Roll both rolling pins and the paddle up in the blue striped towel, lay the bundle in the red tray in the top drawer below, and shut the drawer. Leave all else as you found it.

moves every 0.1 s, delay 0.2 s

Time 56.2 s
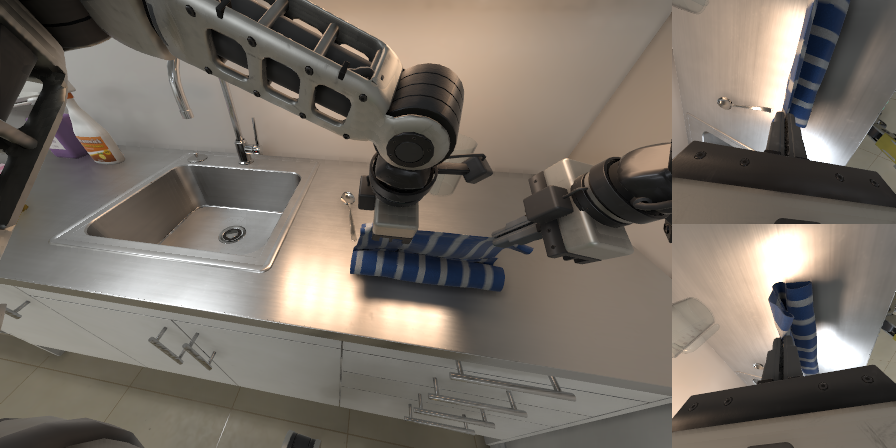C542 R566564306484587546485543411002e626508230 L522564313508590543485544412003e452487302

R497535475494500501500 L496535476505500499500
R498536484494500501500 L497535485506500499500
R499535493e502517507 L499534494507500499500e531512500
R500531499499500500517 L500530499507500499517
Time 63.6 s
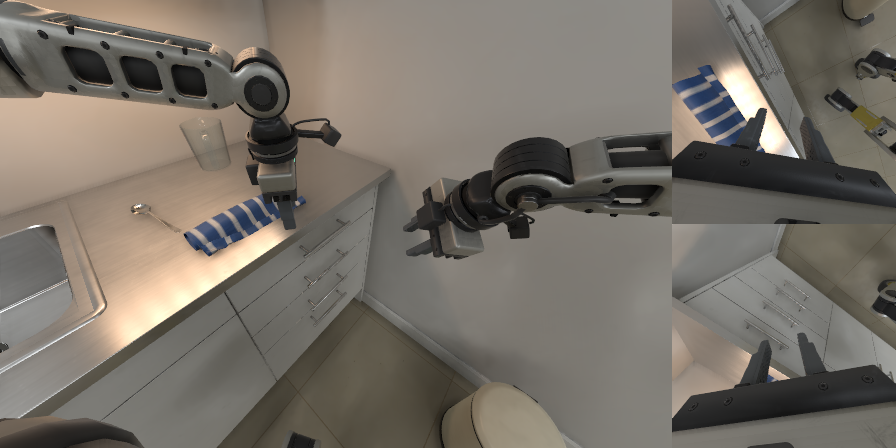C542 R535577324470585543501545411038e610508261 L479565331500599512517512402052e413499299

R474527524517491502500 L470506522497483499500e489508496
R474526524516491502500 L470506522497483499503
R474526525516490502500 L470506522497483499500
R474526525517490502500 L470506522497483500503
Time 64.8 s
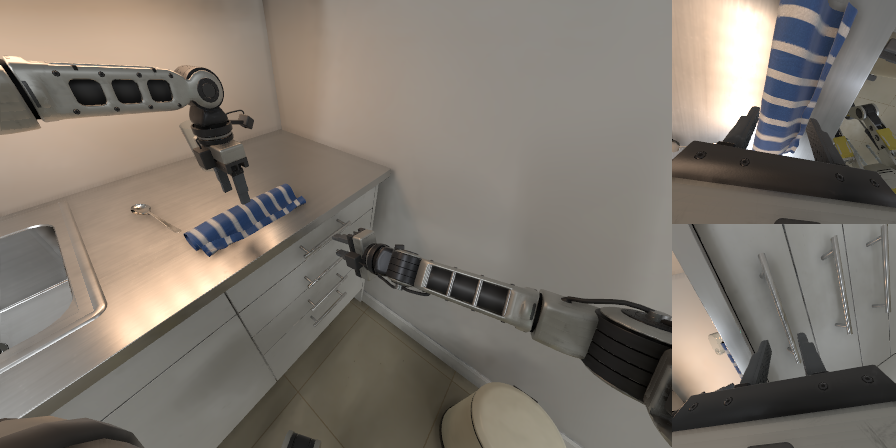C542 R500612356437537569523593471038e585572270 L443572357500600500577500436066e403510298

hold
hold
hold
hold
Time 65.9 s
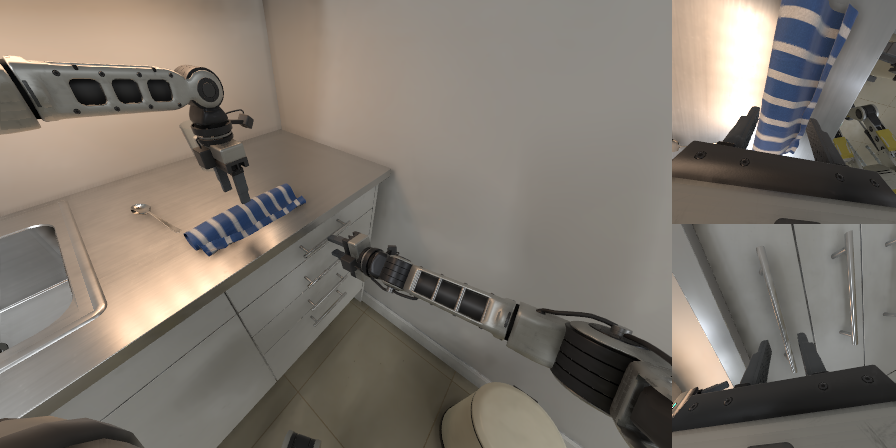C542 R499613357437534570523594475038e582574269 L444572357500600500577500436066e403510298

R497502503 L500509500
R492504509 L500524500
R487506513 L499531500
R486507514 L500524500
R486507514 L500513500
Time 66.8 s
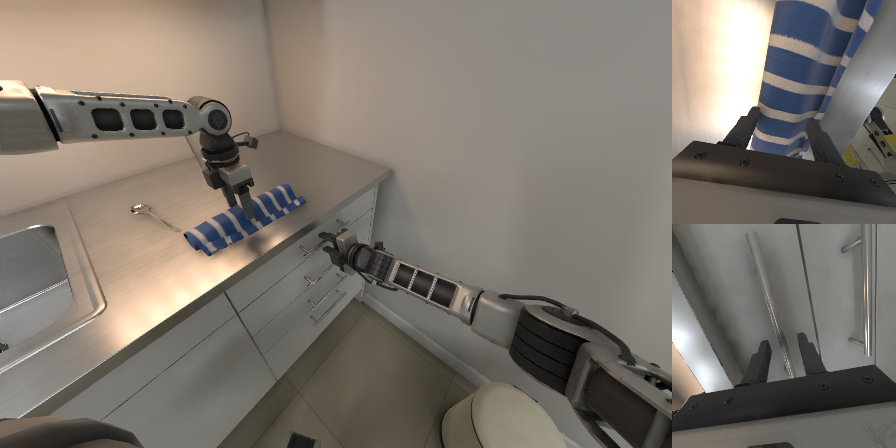C542 R491618366437534569523594475038e567572276 L443584357500600500577500436066e403514299

hold
R500500500500500500462 L500500500500501500460
L500500500500501500460
L500500500500500500460
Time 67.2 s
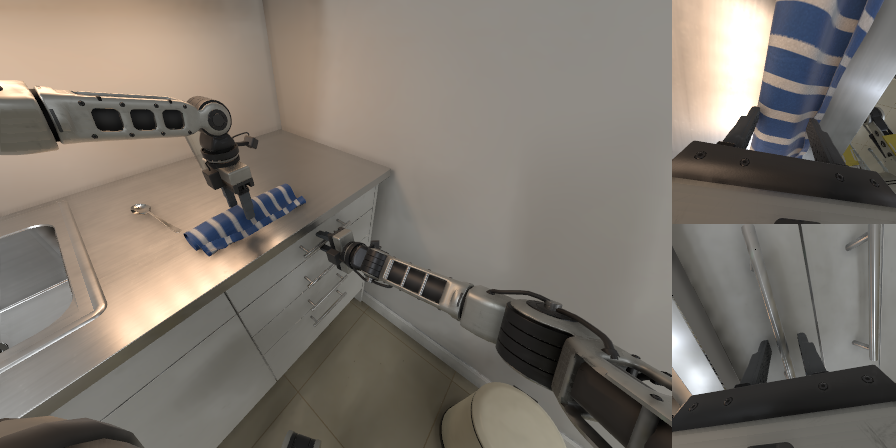C542 R490618366437534569523594475033e567572276 L444584357500600500576500436066e403514299

L500500500500499500490
L500501500500500500490
L500501500500500500490
hold
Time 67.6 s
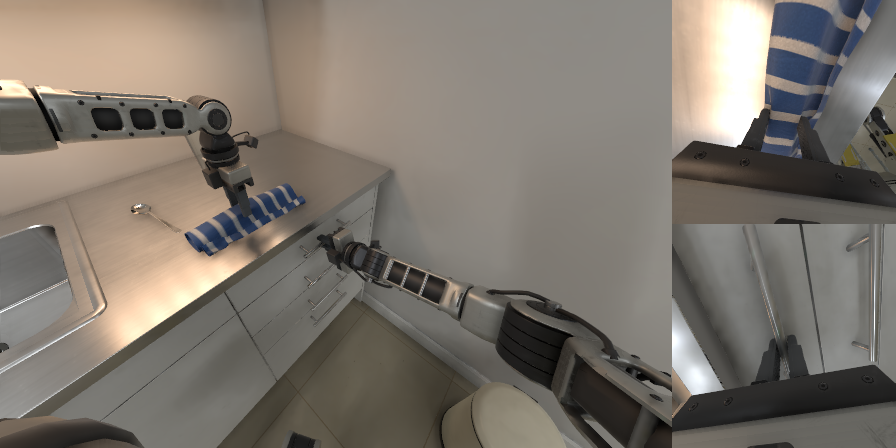C542 R490618366437534569524594476012e567572276 L444583357500600500576500435040e403514299

hold
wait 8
R500500499
R505500495 L500497499
R512500488 L500490499
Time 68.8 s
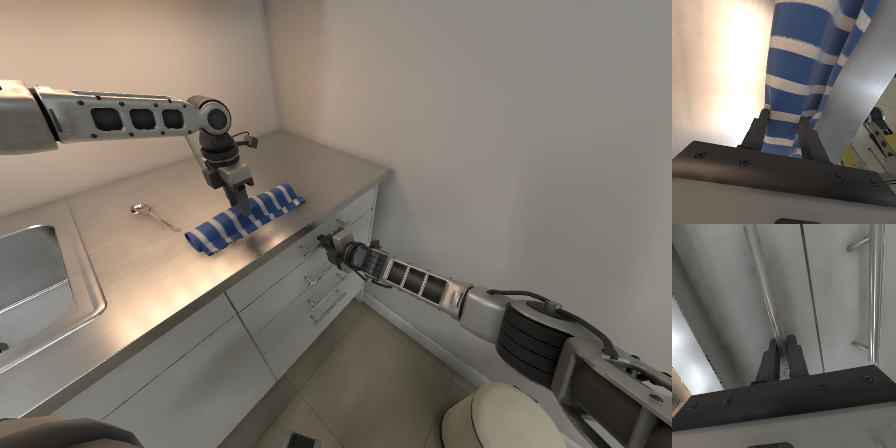C542 R490618366437534570524594476012e567572276 L443583357500600500576500435040e403514299

R525500478 L501485499
R537500466 L502482499
R544500460 L504479499
R541499463 L505478500
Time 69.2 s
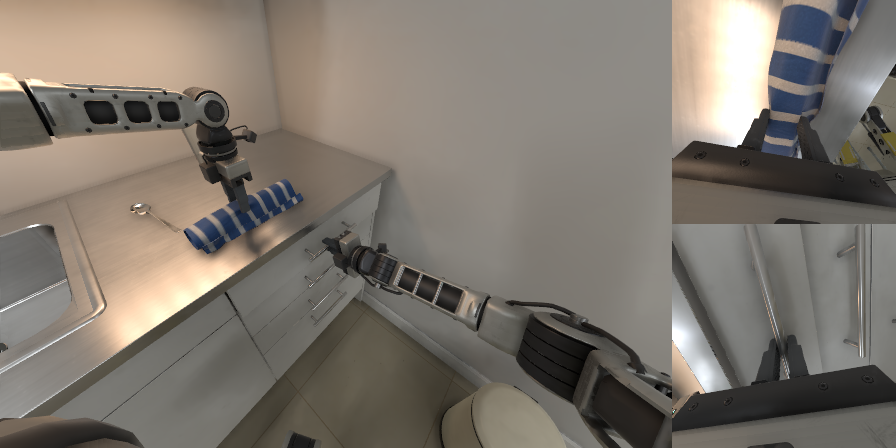C542 R499618358437534570524594476012e579576269 L444579357500600500576500435040e403513298

R538499465 L506479501
R538499466499501502500 L507480501
R539499465 L510483501
R539499464 L513487503
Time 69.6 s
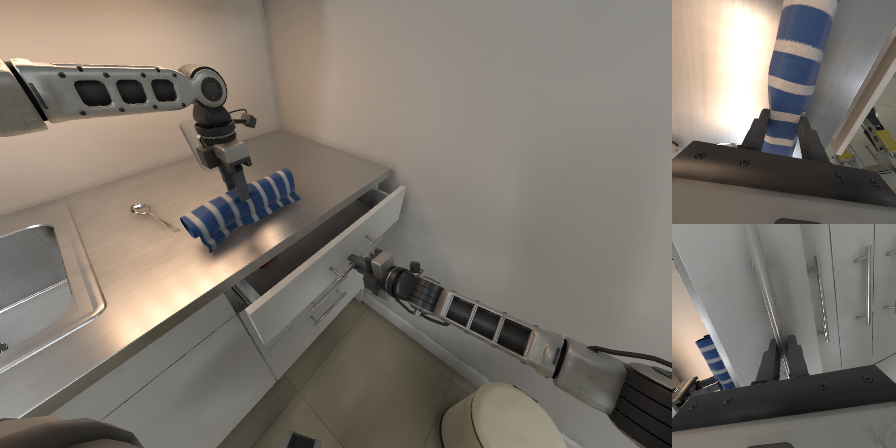C542 R514618345437534570524594476012e594578258 L446571357500600500576500435040e404511298

R539499464 L516492504
R539499464 L519494504
R539499464 L520496505
R538499464 L521498506
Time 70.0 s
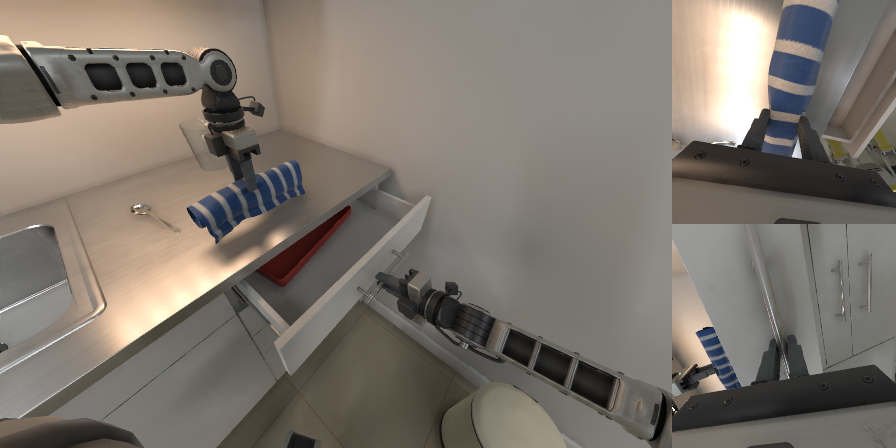C542 R533618328437534570524594476012e612574238 L453566359500600500576500436040e409508301

R538499465 L522499506
R538499464 L522500506
R538499464 L522499506
R538499464 L521499506
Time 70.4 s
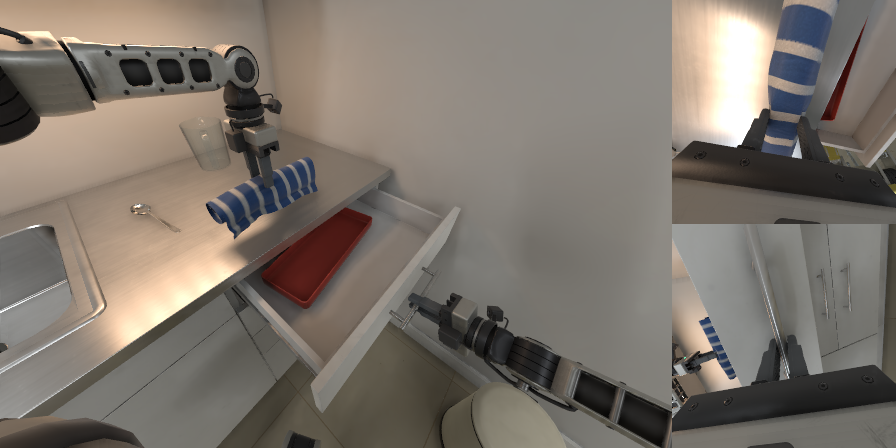C542 R550618313437534570524594476012e621566222 L462566362500600500576500435040e417508305

R537499464 L515499504
R537499465
R531499470498501501500
R523499476
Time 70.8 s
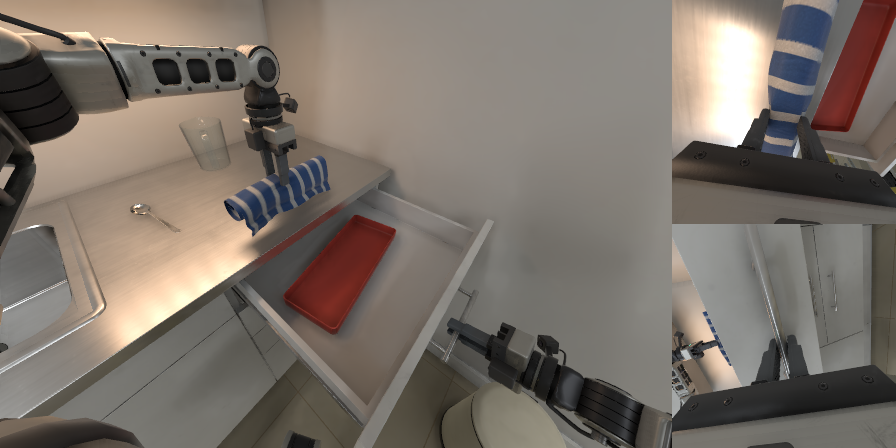C542 R564618300437533570524594477012e625558211 L468566364500600500576500435040e422508308

R513499486
R504499493
L500499499
hold
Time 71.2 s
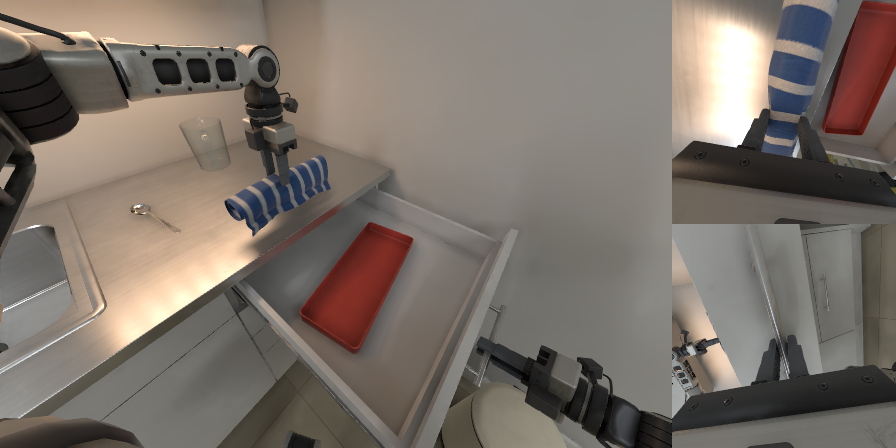C542 R574618292438534570524594476012e628549205 L468566364500600500576500435040e422508308

hold
hold
hold
hold
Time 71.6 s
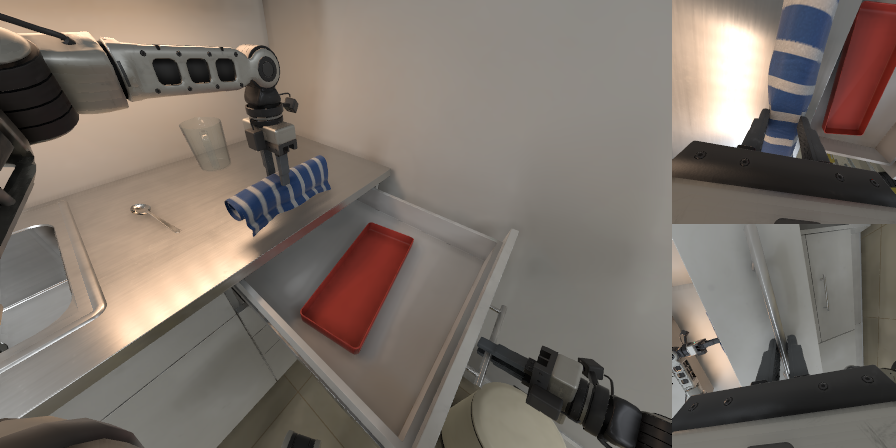C542 R574618292438534570524594476012e627549205 L468566364500600500576500435040e422508308

hold
hold
hold
hold
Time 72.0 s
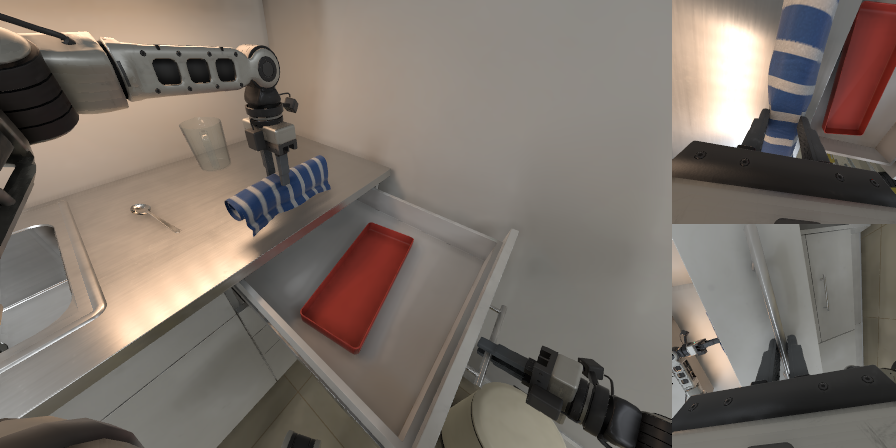C542 R574618292438534570524594476012e627549205 L468566364500600500576500435040e422508308

hold
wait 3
L515500491502499503500
L531501482503498505500
L539500478504497506500
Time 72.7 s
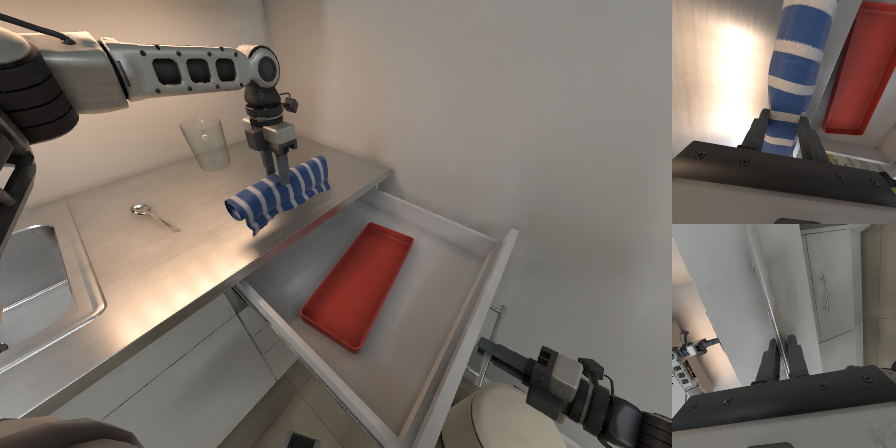C542 R574618292438534570525594476012e628549205 L470566362499600501577502436040e423508308

L537501479504497505500e522489503
L536503479504497505500e525490503
L536505479504497505500e528492503
L535509480504497505500e530495503
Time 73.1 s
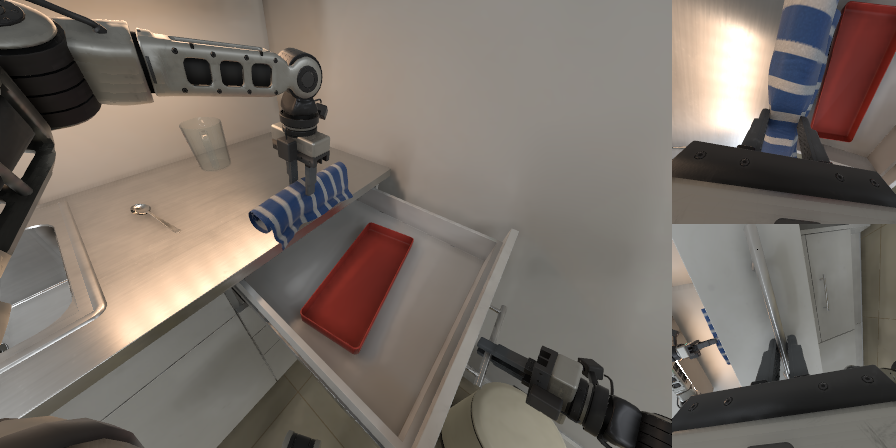C542 R574618292438534570524594476012e628549205 L486567353490599507579512440040e432504309

L533513481504497505500
L531518482504497505500
L530522482504497505500
L528525484504497505500
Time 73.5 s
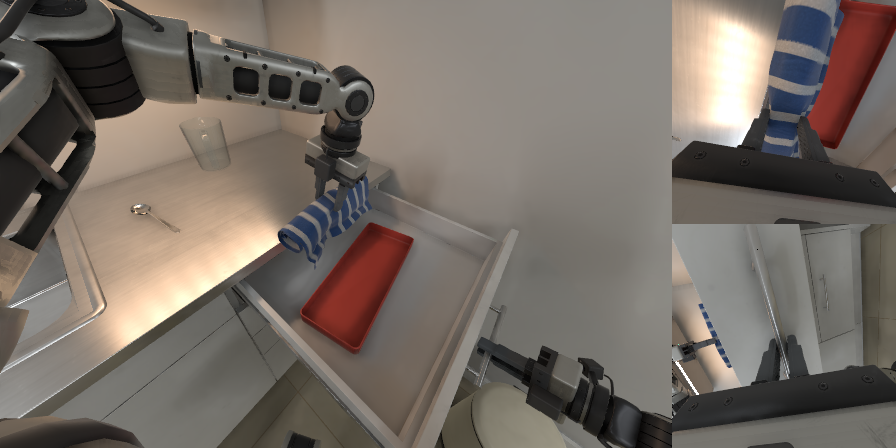C542 R574618292438534570524594476012e628549205 L499572346483598511580521444040e443503311

L524527486504497505500
L518531489503498503500e529513501
L513535492501499501500e522515501
L507538496
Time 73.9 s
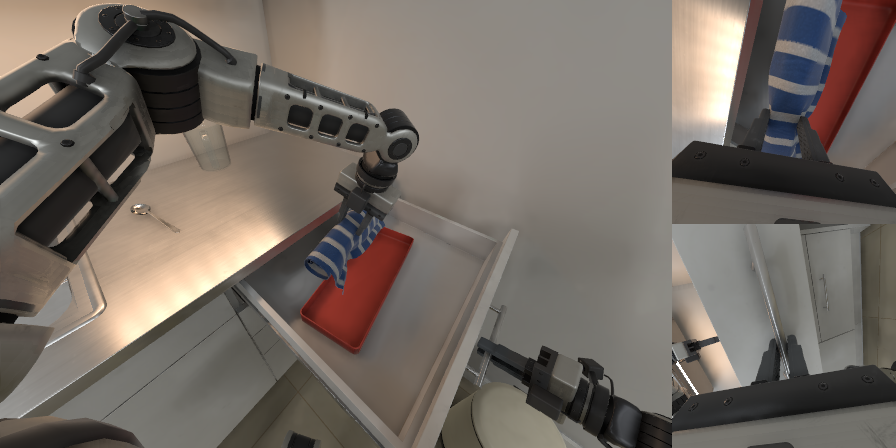C542 R573618292438534570524594476012e627549205 L511585339474595516581530449040e460508312

L503540498
L502536498501500500500
L504529497
L506522496
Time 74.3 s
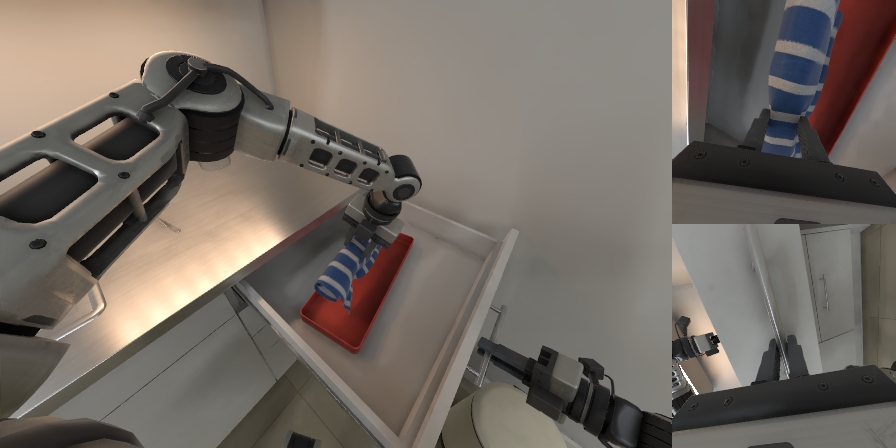C542 R574618292438534570524594476012e628549205 L514602338474595516581531450040e465517313

L507519495
L507517495
L508516494e512511498
L508516495e512509497
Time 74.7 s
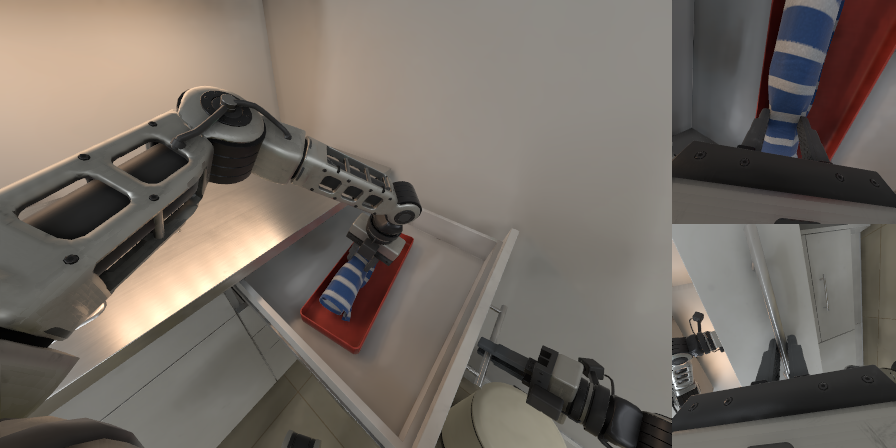C542 R574618292438534570524594476012e628549205 L517611336474595517581531450040e469524313

L507516495500500500516
L504510497
hold
L500500499
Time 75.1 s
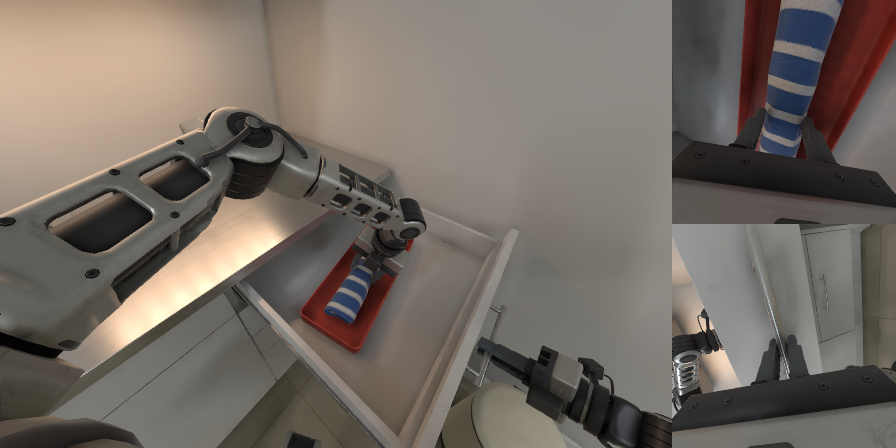C542 R573618292438534570524594476012e628549205 L519617334473595516581531450056e473528312

hold
hold
hold
L505481497
L510461494
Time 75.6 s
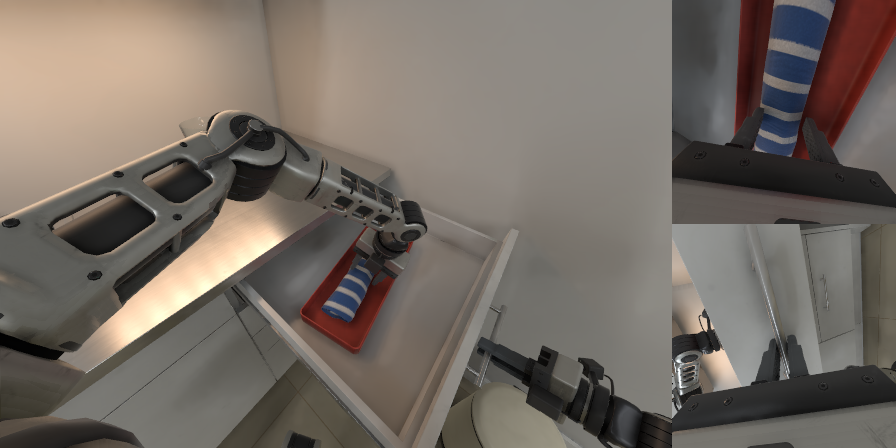C542 R574618292438534570524594476012e628549205 L520617334473595516581531450056e474528312

L510453491e500471497
L506456489e498470496
L497459487
L486463484
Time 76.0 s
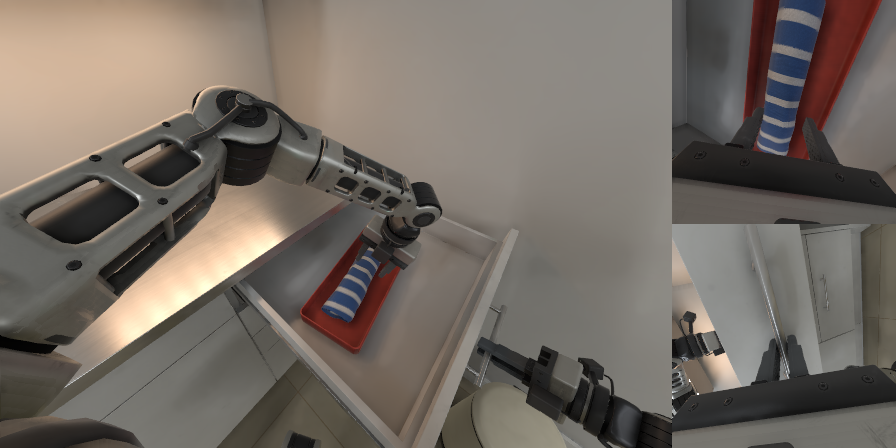C542 R573618292438534570524594476012e627549205 L523604332474595517581531450056e473520311

L474467480
L466469477
L463470476
L462471476e463473493
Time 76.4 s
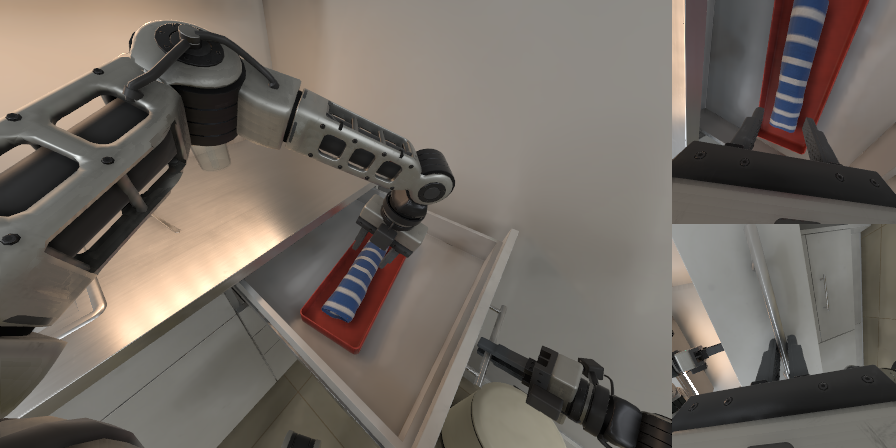C542 R573618292438534570524594476012e627549205 L516587324474595517581531450056e461505310

L462471476e463474490
L465473478
L478483486
L492494495
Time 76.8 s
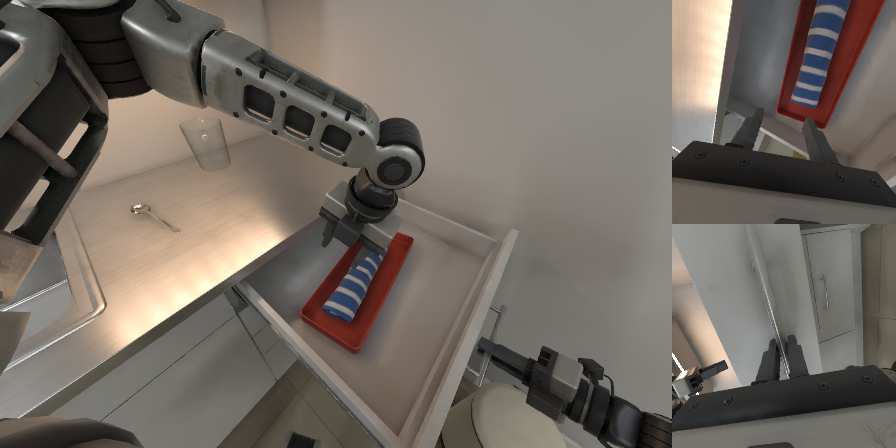C542 R574618292438534570524594476012e627549205 L500574314474595517581531450056e445494307

hold
hold
R497499500
R490499506
